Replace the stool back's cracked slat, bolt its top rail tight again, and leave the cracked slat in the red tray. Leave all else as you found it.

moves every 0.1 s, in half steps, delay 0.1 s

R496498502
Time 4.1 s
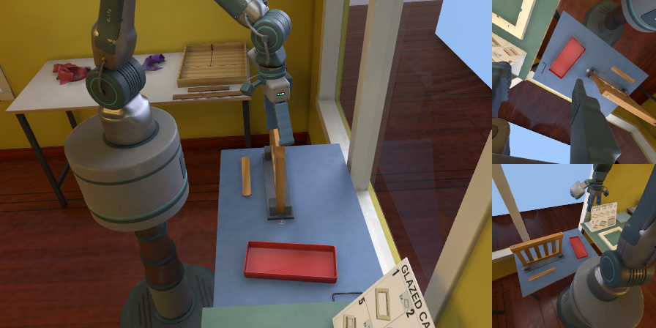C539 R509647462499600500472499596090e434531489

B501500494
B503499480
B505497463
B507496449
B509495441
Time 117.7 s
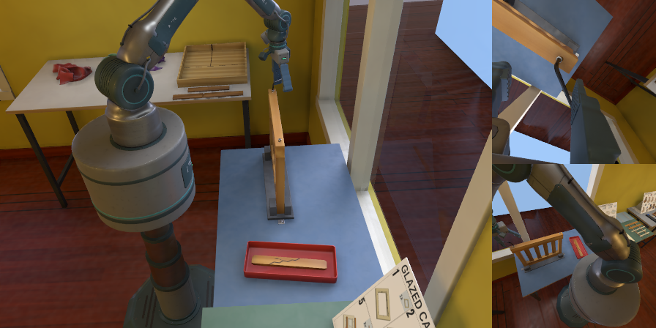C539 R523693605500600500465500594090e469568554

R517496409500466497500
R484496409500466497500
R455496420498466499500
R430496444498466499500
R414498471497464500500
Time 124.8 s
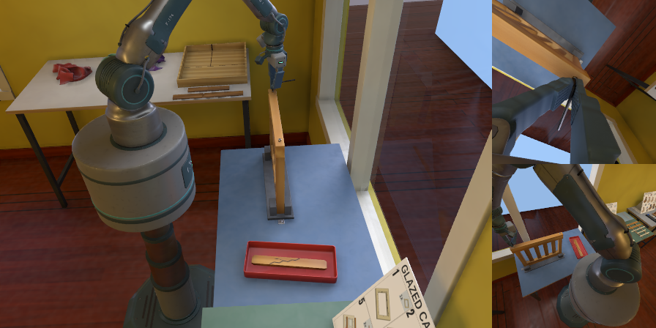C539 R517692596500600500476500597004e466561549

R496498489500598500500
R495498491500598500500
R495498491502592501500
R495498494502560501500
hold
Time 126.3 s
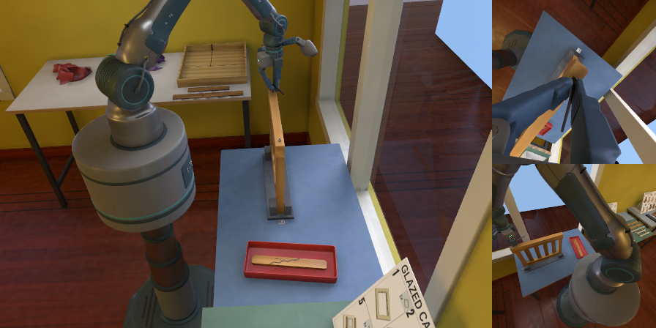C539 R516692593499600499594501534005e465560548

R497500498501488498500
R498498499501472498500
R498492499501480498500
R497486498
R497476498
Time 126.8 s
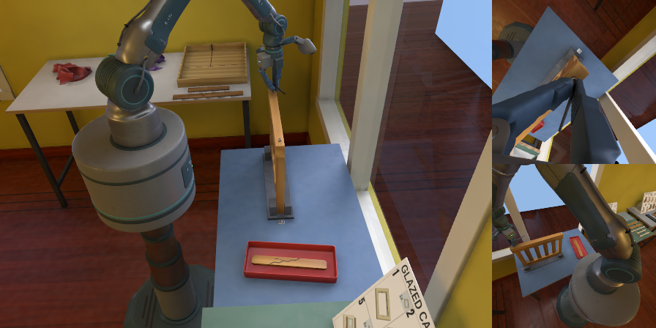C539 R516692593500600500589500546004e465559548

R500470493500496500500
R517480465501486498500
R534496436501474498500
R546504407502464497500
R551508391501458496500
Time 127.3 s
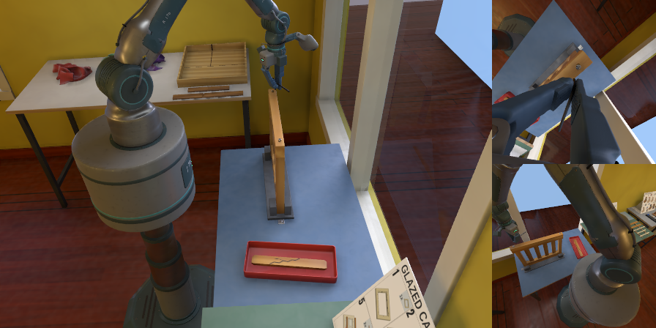C539 R520688586501600500583499555004e466556543

R546514381499454494500
R537522380498450496500
R528528378497450498500
R520536379494450498500
R507544379496450499500
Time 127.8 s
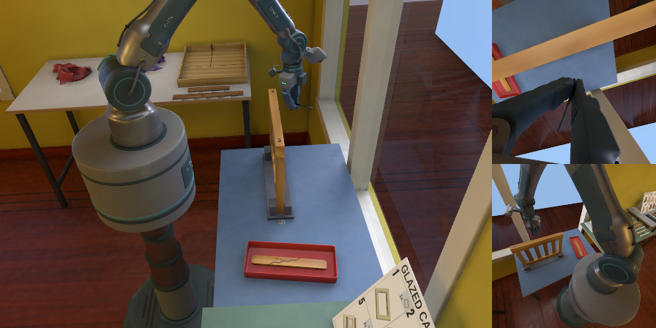C539 R532694556503600502552496585004e474556528

R497548382496452502500
R492548388496456502500
R488548400495460504500
R488540420496466502500
R489530439497476500500
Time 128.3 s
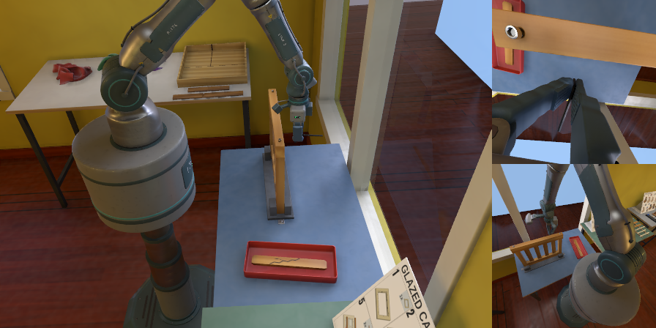C539 R532707525501600501511499599004e483560514

R493514467497488500500
R496502489499496502500
hold
hold
hold
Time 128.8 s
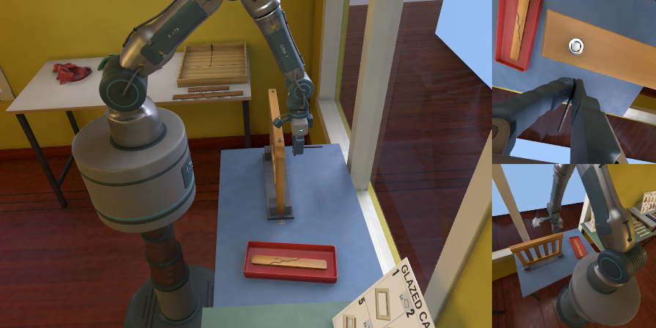C539 R531711517500600500499500600004e486563510

hold
hold
R497498500
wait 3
R498466499500492497500
R498432499501484496500
R497406500500478493500
R496396499500476493500
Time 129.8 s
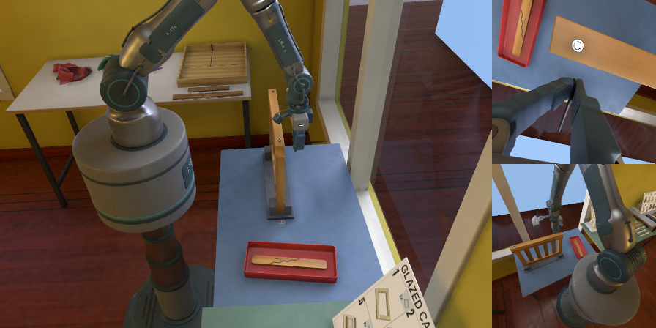C539 R531704517502600500493500600004e482557509

R486392495499472494500
R472402491500472497500
R450436487498476503500
R435476483497480510500
R447508487499486512500
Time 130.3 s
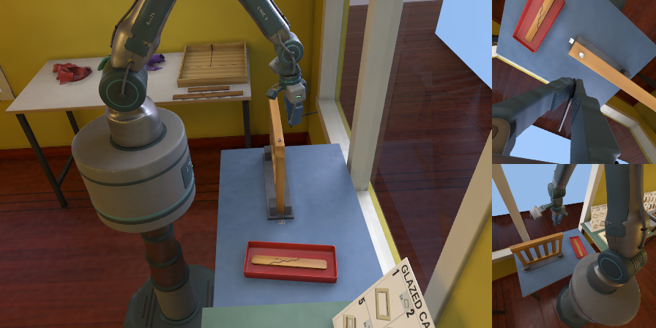C539 R525680516506600501469501595004e462541506

R470524492498494509500
R487520497
hold
hold
hold
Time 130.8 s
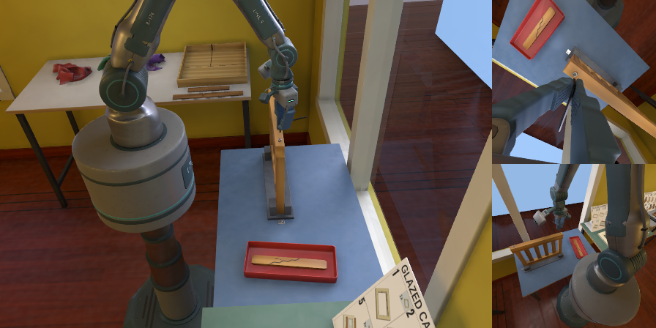C539 R518683514500600500463500593004e463541506

R495508496500496500500
R492520497499494502500
R494524498
R497520500
R497514500
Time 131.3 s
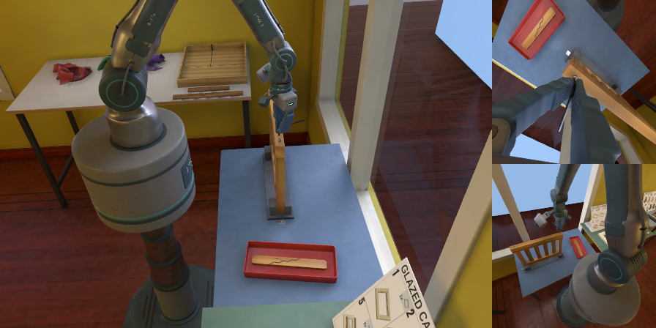C539 R517687514499600499460500592004e465543506

R500510500500500500500
R500506500
R500504500
R499502502
R497502500
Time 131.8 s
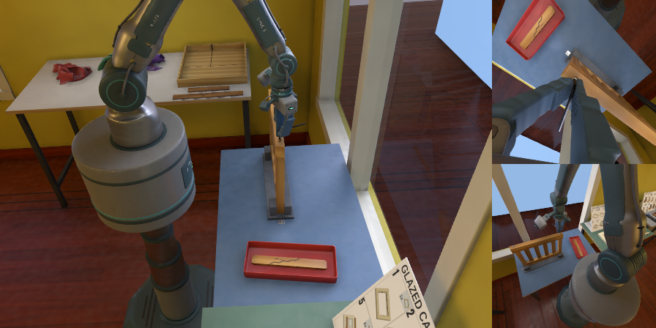C539 R518690514499600499460500592004e468545506

R498502499
R498502499
R497504498
hold
R497500498
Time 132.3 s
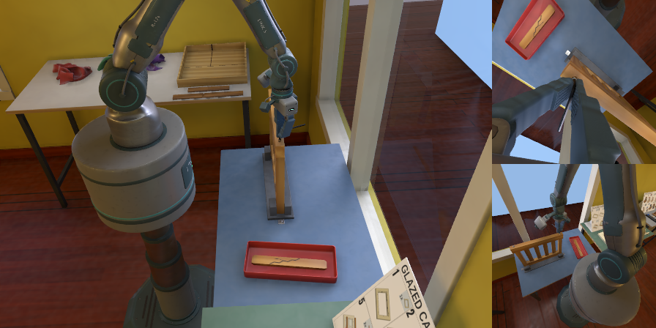C539 R518691514499600499460500592004e469545507

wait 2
R497500498500522500500
R498500496500546500500
R498500493502572501500
R499500492502592501500
R497500490500602500500
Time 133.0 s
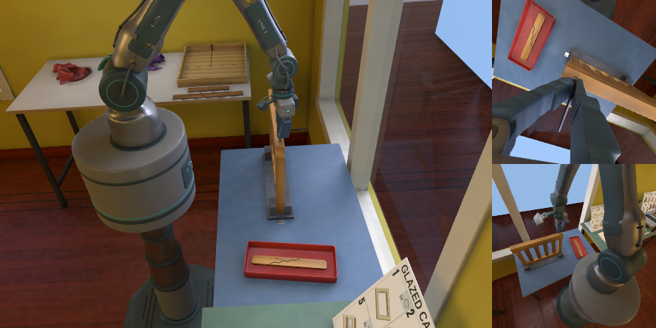C539 R518691514498600500491500600004e469546506

R495500491498604499500
R493500492501604498500
R493500492501602498500
R490500493500602500500
R491500495499596502540
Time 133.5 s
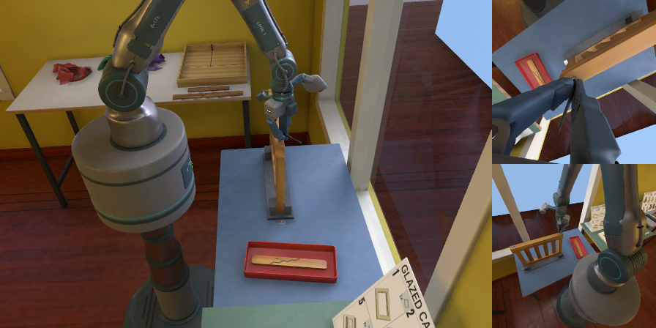C539 R518691511499600502577499564004e469545504

R492500497499560502540
R496500499500522500540
R496500499500502500540
R497500500500498500540
R497500500500500500540
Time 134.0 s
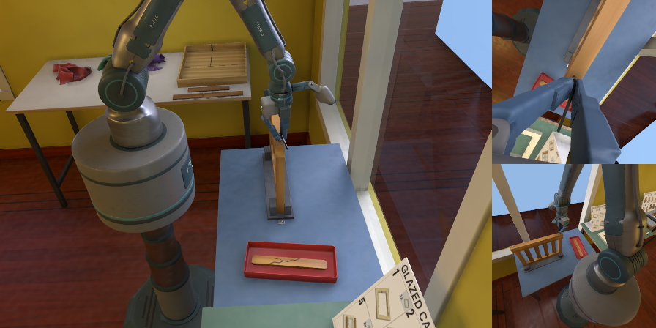C539 R517691511500600502597500523004e468545504

R497500500500500500540
R497498500500500500540
R497498500500500500540
R497498500500500500535
hold
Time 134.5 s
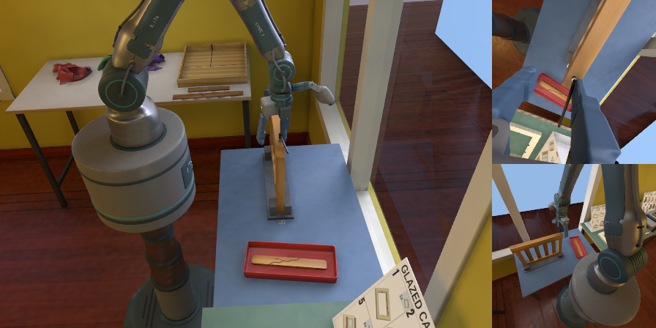C539 R517692511500600502597500523069e468545504

hold
R498498496
R508496483497502500500
R518498466496504499500
R522504451
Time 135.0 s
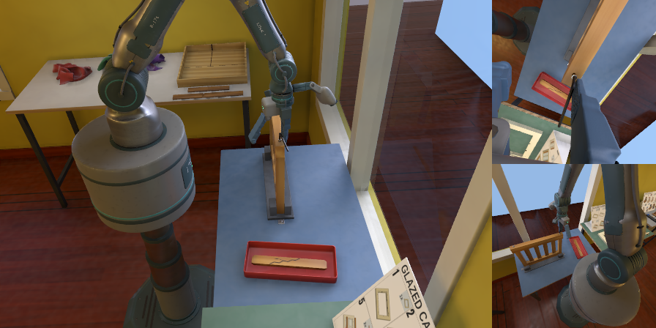C539 R518691509499600501598500522090e469545503

R514508445498502499500
R497504458
R475500476498498499500
R453496489498488499500
R437496497498480499500
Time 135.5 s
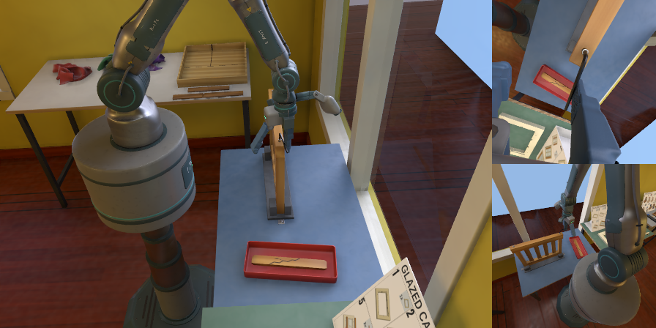C539 R518693498500600500597500522090e470546498

R424498517500472500500
R423498542500466500500
R440498568499464502500
R467498586499464502500
R502500590502466501500
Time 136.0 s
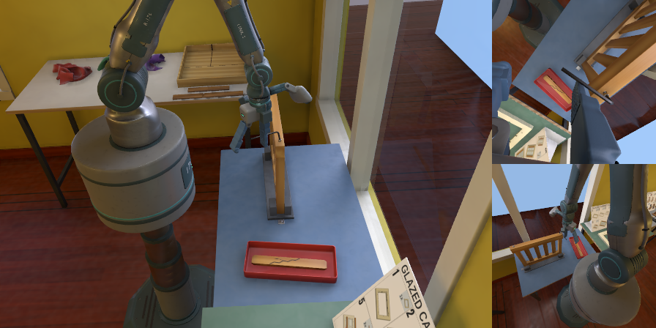C539 R501693508501600499587500550090e463541503

R531498584502466501500
R561498565502464501500
R581498542502464501500
R590498508503466500500
R588496477501466498500
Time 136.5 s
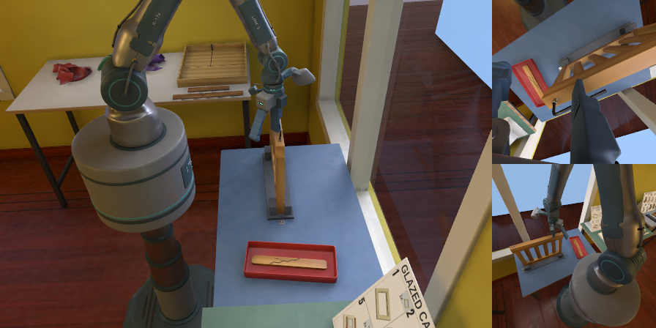C539 R515693526500600499565501576090e467545513

R574496443501466498500
R552496422501464498500
R519498409501464498500
R489498406498466499500
R458496417498466499500
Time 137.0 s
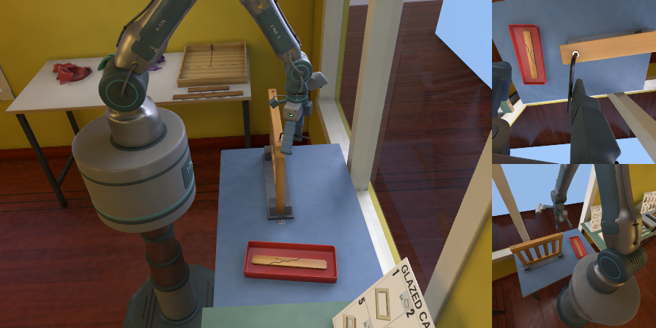C539 R529693508500600501537500593090e474550504

R433498439498464499500
R416498468498464499500
R410498499499466502500
R416498534499466502500
R431500560499464502500
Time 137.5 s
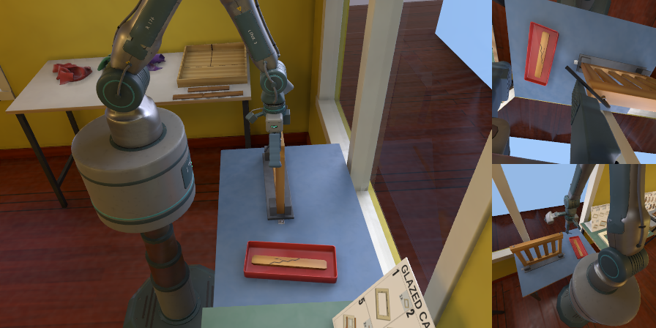C539 R510693498501600501504499600090e467544497

R458498581499464502500
R488498591499466502500
R522498590500466500500
R543498576502468501500
R533498546502480501500
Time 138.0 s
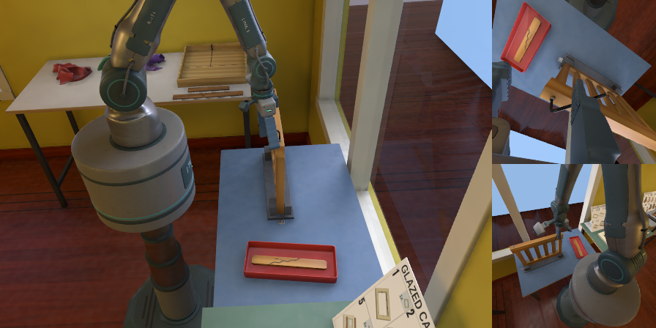C539 R506693520501600499471501596090e464542509

R511498516
hold
hold
hold
hold
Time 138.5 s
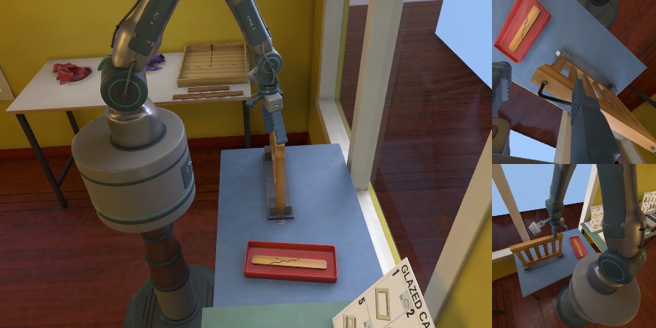C539 R508693524500600500466500594090e465544512

R501498498
hold
hold
hold
R538498506500484500500
R578498510500470500500
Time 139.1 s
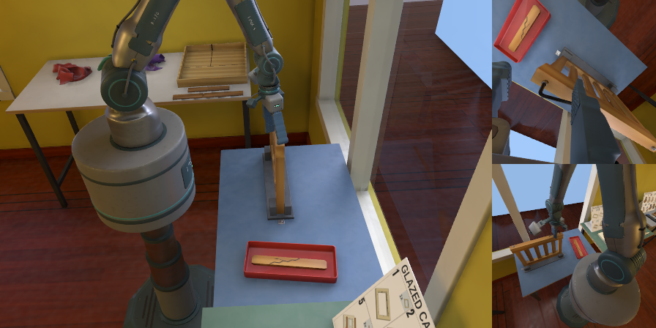C539 R509693524500600500466500594090e465544512

R593500488500466500500
R583498461500464500500
R558496431500464500500
R530496415500466497500
R499496409500466497500
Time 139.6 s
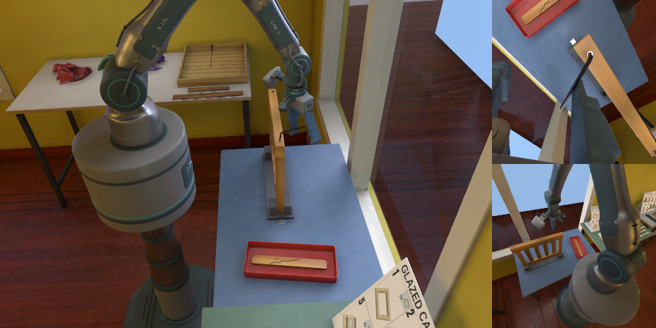C539 R530693518499600500438499578090e475551508

R470498414498464499500
R440498434498464499500
R419498458498466499500
R409498491497466500500
R410498522497464500500
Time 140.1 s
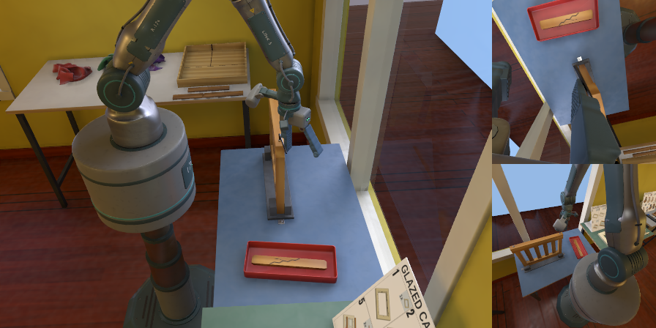C539 R520693498501600501416500554090e470546497

R426498554499464502500
R446498577499466502500
R476498590499466502500
R505498595500466503500
R539498583502464501500
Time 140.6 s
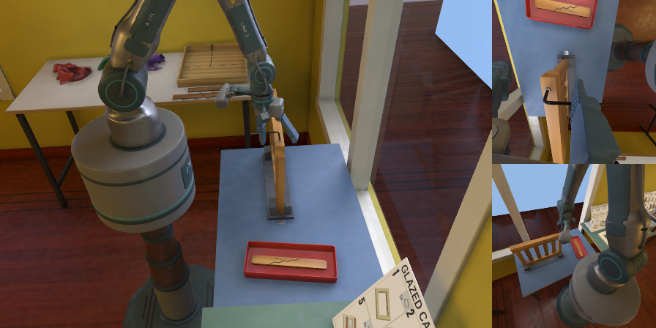C539 R504693512501600500403501523090e464542506

R564498564502464501500
R582498535502466501500
R589498505501466498500
R583496471501466498500
R568496441501466498500
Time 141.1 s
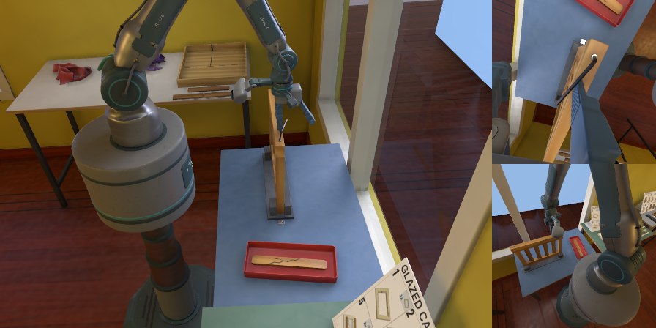C539 R521693527499600500401499489090e471548513

R541498420501464498500
R511498410498464499500
R477496412498466499500
R448496423498468499500
R425498447498478499500
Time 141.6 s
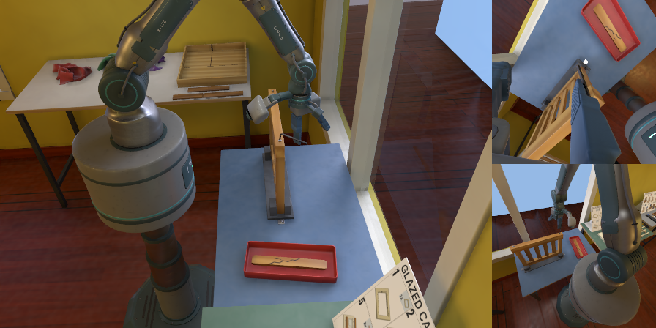C539 R530693507499600501410500457090e475550502

R410498476498488499500
R409498511
R417498539
R436500567
R459500582
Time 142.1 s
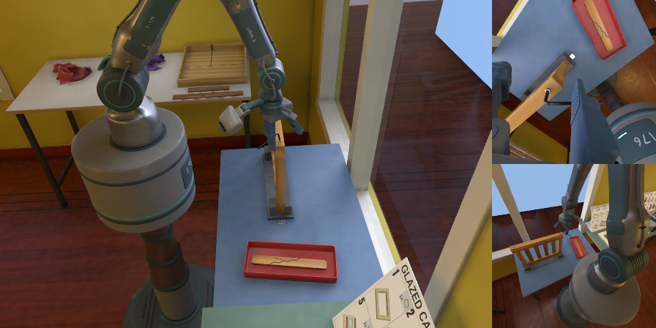C539 R508693503501600501415501447090e466543500

R488498581
R509496570
R519498550
R517494531502500501460
R509472512498496496460
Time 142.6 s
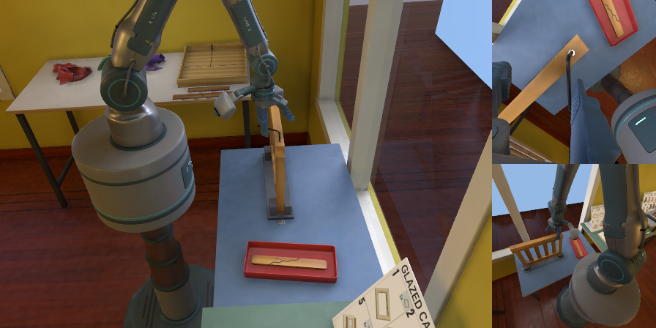C539 R506693522500600499415500447090e464543512

R502448494495494491460
R506452472490498490460
R523470454488502493460
R531486453488504496478
R525494461490504497500
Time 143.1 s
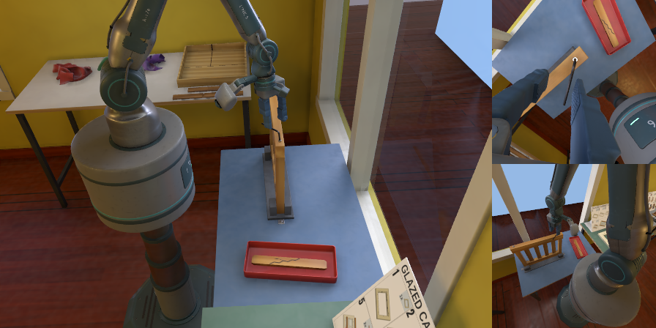C539 R509684519506600493416501446034e458539510

R511498479
hold
hold
hold
R498498499
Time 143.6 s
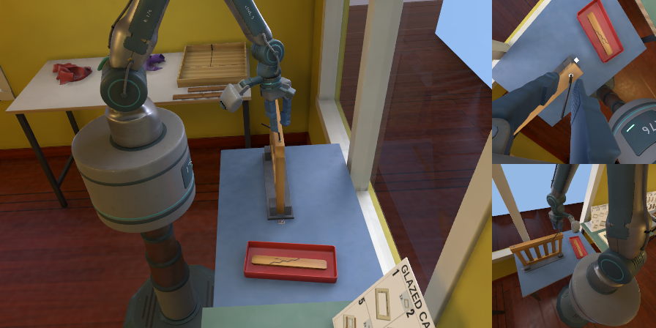C539 R513684514507599488415500447026e459539509

hold
R498508499502498501500
R498526499506492502500
R501538498506490502500
R501534498503494502500
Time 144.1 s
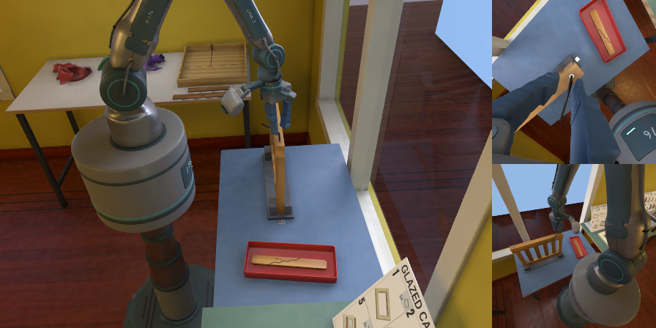C539 R513688514506599491417500444026e461541509

R500522503
R502508504
hold
R500496500
R500496500500500500474
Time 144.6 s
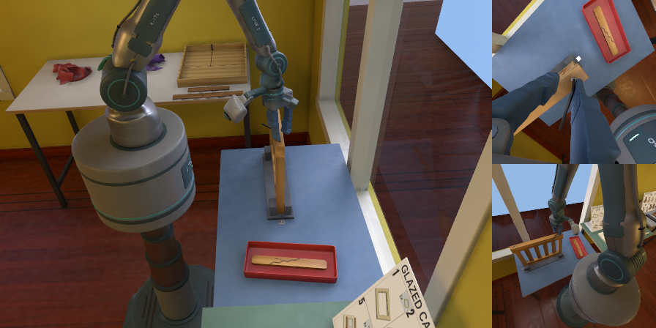C539 R514692514505600492418499443026e466544510

hold
hold
hold
hold
hold
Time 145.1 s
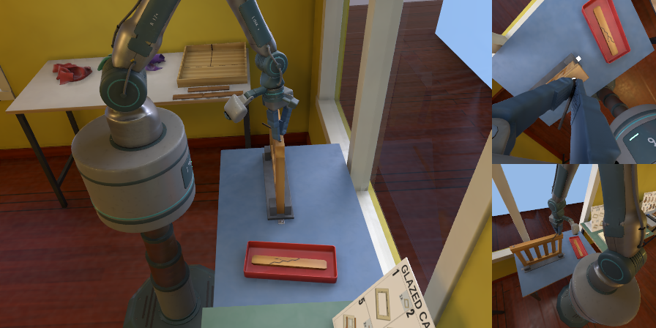C539 R514692514505600492418499443004e466544510

hold
hold
R500498500510518503500
R503498500520542507500
R504498501515568507500
R506498502504588501500
